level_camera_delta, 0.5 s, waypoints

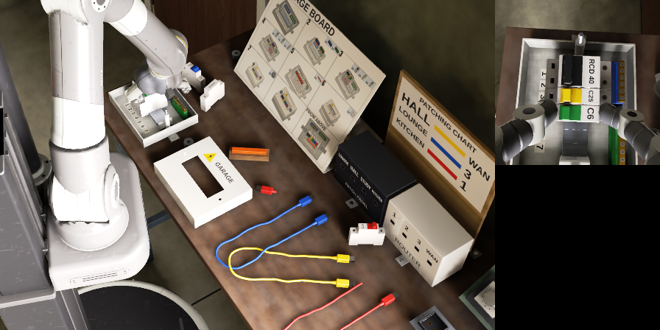R -244 1442 1366, -25 88 40, 85 -1 53, 41, tips 0 -33 175, 30 87 179, 0 31 178, -30 87 179. Camera 1521, 0 79 62, 100 0 0

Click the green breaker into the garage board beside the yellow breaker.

R500489500500500500522t500487501i500524488m500511500r500520490
